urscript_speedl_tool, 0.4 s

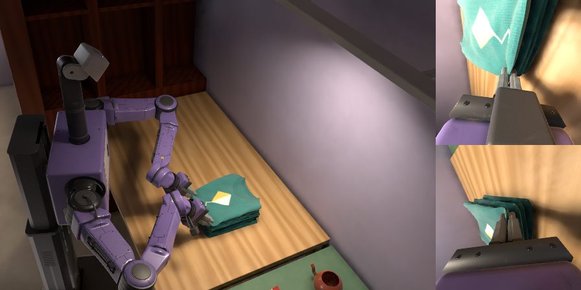R 65 1256 1055, 60 74 30, -66 67 -33, 7. L -2 1256 1187, 60 74 30, -66 67 -34, 7. Base. Camera 2119, 5 64 77, 100 -8 0

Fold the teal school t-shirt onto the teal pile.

speedl(in_tool([0.000, 0.001, -0.008, -0.01, -0.01, 0.01]), a=5) # right
rq_move(186) # right
speedl(in_tool([0.001, -0.002, -0.008, 0.00, 0.00, 0.00]), a=5) # left
rq_move(188) # left
set_base([0.000, 0.000, 0.000])
